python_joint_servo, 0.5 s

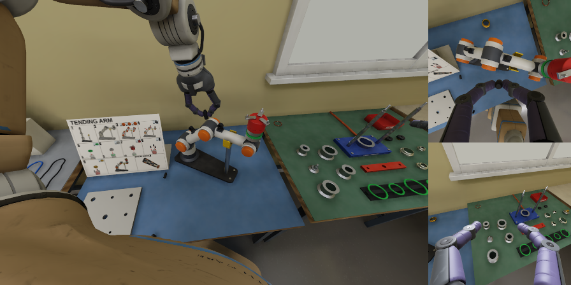R joints 140 65 -125 120 -45 -19 -139, 530 -342 448, 85 15 -51, 17 -99 0, 66, tips 0 -42 146, 0 41 147. L joints 138 29 -115 109 -69 24 -86, 421 208 399, 27 -7 -96, 22 -97 13, 9, tips 0 12 146, 0 -14 146. Torso joints 547. Base. Head 24 47. Camera 91 31 664, 62 28 -73, 41 -91 0
right.servo_j([2.442, 1.126, -2.190, 2.096, -0.784, -0.325, -2.428])
right.gripper.move(0.066)
right.move_thumb(0.000, -0.042, 0.146)
right.move_index(0.000, 0.041, 0.147)
left.servo_j([2.411, 0.507, -2.002, 1.902, -1.202, 0.417, -1.510])
left.gripper.move(0.009)
left.move_thumb(0.000, 0.012, 0.146)
left.move_index(0.000, -0.014, 0.146)
torso.move(0.547)
base.move(0.000, 0.000, 0.000)
head.move(0.420, 0.819)

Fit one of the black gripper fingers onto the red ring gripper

right.servo_j([2.444, 1.127, -2.189, 2.096, -0.785, -0.322, -2.429])
left.servo_j([2.428, 0.240, -1.994, 1.618, -1.151, 0.555, -1.861])
left.gripper.move(0.000)
left.move_thumb(0.000, 0.004, 0.142)
left.move_index(0.000, -0.002, 0.142)
